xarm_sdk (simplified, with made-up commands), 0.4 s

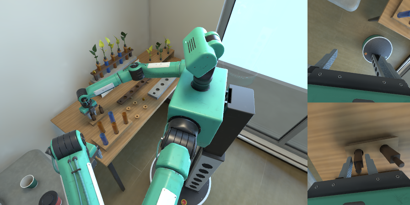R 724 48 922, 1 0 -100, -25 -97 0, 34. L 365 434 1221, 0 0 -100, 0 -100 0, 110. Base. Camera 66 548 1852, 23 -62 -75, -94 -35 0
right.set_servo_cartesian([724.2, 48.1, 921.6, -179.8, -0.4, -14.6])
right.set_gripper_position(262)
left.set_servo_cartesian([364.9, 433.9, 1221.4, 179.9, 0.1, 0.0])
left.set_gripper_position(850)
base.move(0.0, 0.0, 0.0)

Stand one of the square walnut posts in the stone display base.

right.set_servo_cartesian([724.3, 47.6, 918.5, -179.8, -0.4, -14.6])
right.set_gripper_position(0)
left.set_servo_cartesian([364.7, 433.7, 1221.5, 179.9, 0.1, 0.0])
base.move(-0.1, 0.2, 0.0)
